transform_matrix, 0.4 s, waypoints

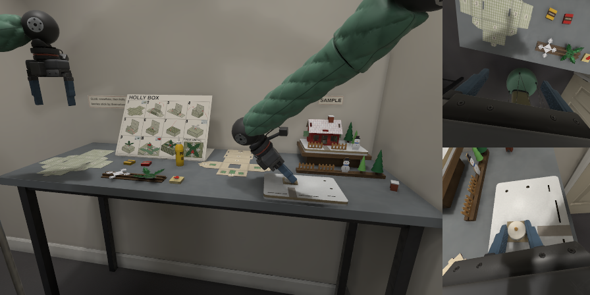R 706 -495 36, 13 -70 -70, -98 -18 0, 36. L 595 239 268, 0 0 -100, 0 -100 0, 110. Base. Camera -32 -415 334, 94 19 -28, 20 -98 0
right matrix: 0.129 -0.983 0.129 0.706 -0.691 -0.182 -0.699 -0.495 0.711 0.002 -0.703 0.036; gripper: 0.036
left matrix: 1.000 0.000 -0.002 0.595 0.000 -1.000 -0.001 0.239 -0.002 0.001 -1.000 0.268; gripper: 0.110
base: 0.000 0.000 0.000

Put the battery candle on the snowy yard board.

right matrix: 0.130 -0.983 0.128 0.706 -0.691 -0.182 -0.699 -0.491 0.711 0.002 -0.703 0.046; gripper: 0.052
left matrix: 1.000 0.000 -0.002 0.580 0.000 -1.000 -0.001 0.197 -0.002 0.001 -1.000 0.262; gripper: 0.070
